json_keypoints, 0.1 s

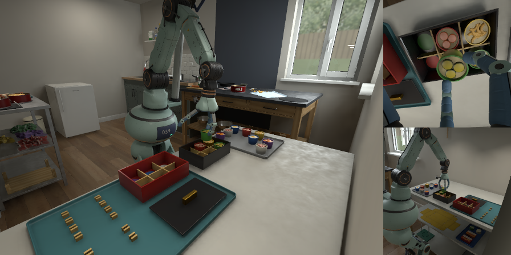R 396 -67 914, -6 -5 -100, 69 72 -8, 106, tips 0 -111 126, 31 18 147, -31 17 147. Base. Camera 882 -679 1194, -64 69 -33, 73 68 0
{"arm": {"points": [402.7, -61.0, 1033.7, 352.1, -112.7, 919.1, 439.0, -21.8, 909.1], "thumb": [0.0, -111.4, 126.5], "index": [31.0, 18.2, 147.3], "middle": [-31.3, 17.1, 147.3]}, "base": [0.0, 0.0, 0.000]}

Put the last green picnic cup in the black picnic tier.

{"arm": {"points": [382.4, -102.4, 1028.7, 337.0, -150.1, 914.0, 412.9, -69.4, 904.3], "thumb": [0.0, -111.5, 126.4], "index": [20.7, 17.0, 145.2], "middle": [-21.6, 15.8, 145.2]}, "base": [0.0, -0.2, 0.000]}
